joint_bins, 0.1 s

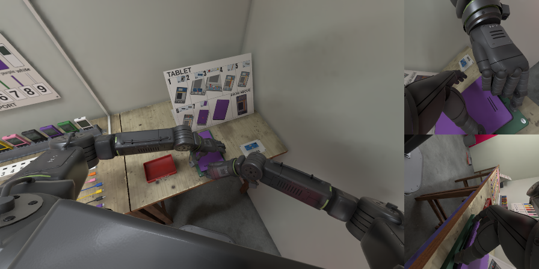R joints 40 35 -80 105 64 -38 -76, 387 25 22, 49 29 -83, -56 83 -4, 49, tips 13 -3 104, 12 81 105, 5 37 63, -8 34 56, -18 33 50. L joints 44 42 -77 109 45 -47 13, 433 54 43, 0 0 -100, -56 83 0, 81, tips 12 28 93, 18 -106 93, 3 -107 94, -11 -108 90, -25 -102 74. Torso joints 782. Base. Head 13 54. Camera 124 16 642, 57 13 -81, 22 -97 0

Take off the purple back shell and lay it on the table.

128 128 128 128 128 128 128 154 128 128 128 128 128 128 128 128 128 128 128 128 128 128 128 128 128 128 128 128 128 128 255 128 128 128 128 128 128 128 128 128 128 128 128 128 128 128 128 128 128 128 128 128
